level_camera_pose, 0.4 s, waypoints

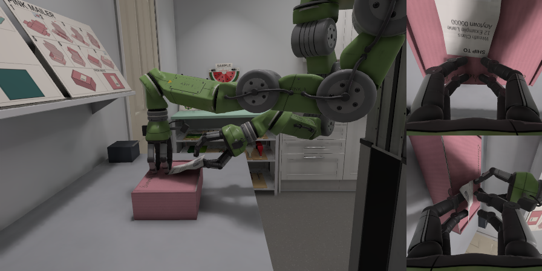R -20 228 742, -91 42 5, -42 -91 2, 19, tips 18 -23 145, 18 12 143, -18 13 144, -18 -20 145. L -138 262 744, 0 100 0, -6 0 -100, 22, tips 19 18 146, 18 -20 146, -18 -17 146, -18 17 146. Base. Camera 1215, -1 22 98, 100 4 0
R495557435409542505458409502019t500500500i500500500m500500500r500500500 L465565436500600500494500400022t500500500i500500500m500500500r500500500 B500500500

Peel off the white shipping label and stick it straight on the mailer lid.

R502552455417556505444417504014t500504500i500499501m500499501r500504500 L466567436501600500494500400025t500503501i500499501m500493502r500508502
